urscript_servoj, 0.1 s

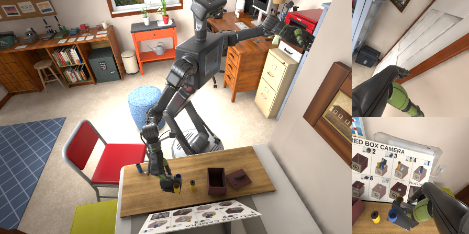R joints -21 33 67 109 43 -80 29, 263 -644 183, 35 15 -93, 46 -89 3, 1, tips 16 35 125, 16 56 126, 7 45 63, -10 42 56, -22 42 50. L joints 98 46 -65 122 -136 86 -20, 538 124 553, 73 -65 -20, -60 -75 26, 96, tips 15 12 123, 21 -106 124, 4 -106 125, -13 -107 122, -28 -104 102. Torso joints 464. Base. Camera 578 -901 939, -48 53 -69, 79 61 -8
servoj([-0.3673, 0.5758, 1.1640, 1.8964, 0.7552, -1.3949, 0.5020]) # right
rq_move(253) # right
set_thumb([0.016, 0.035, 0.125]) # right
set_index([0.016, 0.056, 0.126]) # right
set_middle([0.007, 0.045, 0.063]) # right
set_ring([-0.010, 0.042, 0.056]) # right
set_little([-0.022, 0.042, 0.050]) # right
servoj([1.7043, 0.8027, -1.1297, 2.1285, -2.3742, 1.5023, -0.3506]) # left
rq_move(0) # left
set_thumb([0.015, 0.012, 0.123]) # left
set_index([0.021, -0.106, 0.124]) # left
set_middle([0.004, -0.106, 0.125]) # left
set_ring([-0.013, -0.107, 0.122]) # left
set_little([-0.028, -0.104, 0.102]) # left
set_torso([0.464])
set_base([0.000, 0.000, 0.0000])

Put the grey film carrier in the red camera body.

servoj([-0.3776, 0.6311, 1.1454, 1.8362, 0.9409, -1.3862, 0.3035]) # right
rq_move(255) # right
set_thumb([0.018, 0.053, 0.118]) # right
set_index([0.019, 0.039, 0.119]) # right
set_ring([-0.011, 0.042, 0.056]) # right
